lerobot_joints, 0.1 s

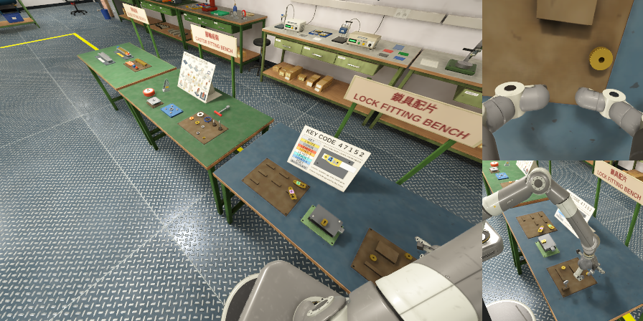R joints 31 54 -14 92 10 41 -58, 500 -391 42, 0 0 -100, 99 -15 0, 25, tips 0 -26 158, 30 125 157, 0 23 160, -30 114 166. Torso joints 929. Base. Camera 6 196 901, 55 33 -77, 51 -86 0
{"j1.pos": 31.1, "j2.pos": 54.5, "j3.pos": -14.4, "j4.pos": 92.4, "j5.pos": 9.7, "j6.pos": 41.3, "j7.pos": -58.2, "grip.pos": 17, "thumb_x.pos": 0.0, "thumb_y.pos": -25.6, "thumb_z.pos": 157.9, "index_x.pos": 30.3, "index_y.pos": 124.8, "index_z.pos": 156.9, "middle_x.pos": 0.0, "middle_y.pos": 23.1, "middle_z.pos": 160.1, "ring_x.pos": -30.3, "ring_y.pos": 114.3, "ring_z.pos": 165.7, "t1.pos": 928.5, "forward.pos": 0.0, "left.pos": 0.0, "turn_left.pos": 0.0}

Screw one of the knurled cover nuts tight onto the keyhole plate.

{"j1.pos": 28.1, "j2.pos": 56.4, "j3.pos": -14.7, "j4.pos": 88.7, "j5.pos": 9.1, "j6.pos": 43.5, "j7.pos": -55.2, "grip.pos": 17, "thumb_x.pos": 0.0, "thumb_y.pos": -26.0, "thumb_z.pos": 158.2, "index_x.pos": 30.3, "index_y.pos": 123.9, "index_z.pos": 156.9, "middle_x.pos": 0.0, "middle_y.pos": 23.0, "middle_z.pos": 160.2, "ring_x.pos": -30.3, "ring_y.pos": 119.2, "ring_z.pos": 161.4, "t1.pos": 928.5, "forward.pos": -0.1, "left.pos": 0.0, "turn_left.pos": 0.0}
